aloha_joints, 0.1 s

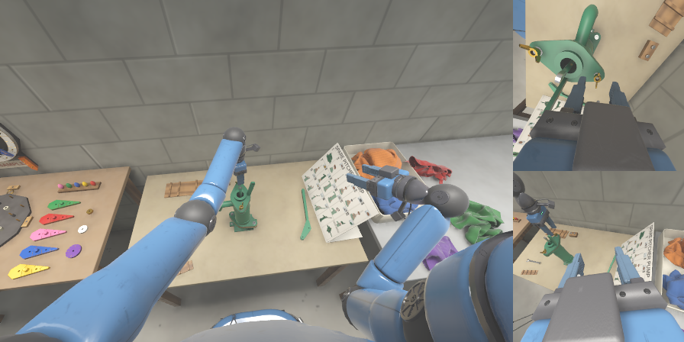R joints 48 7 130 57 -101 -41, 475 -376 509, 79 36 -50, 42 -91 0, 60. L joints -20 47 48 0 -95 125, 654 6 316, 0 0 -100, 97 25 0, 46. Torso joints 823. Base. Camera 106 -9 1024, 63 -7 -78, -11 -99 0
[-0.352, 0.826, 0.832, -0.005, -1.658, 2.176, 0.49, 0.833, 0.129, 2.268, 1.001, -1.762, -0.724, 0.63, 0.823, 0.000, 0.000, 0.000]

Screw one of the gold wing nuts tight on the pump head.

[-0.352, 0.820, 0.832, -0.004, -1.649, 2.179, 0.49, 0.833, 0.129, 2.268, 1.001, -1.762, -0.724, 0.63, 0.823, 0.000, 0.000, 0.000]
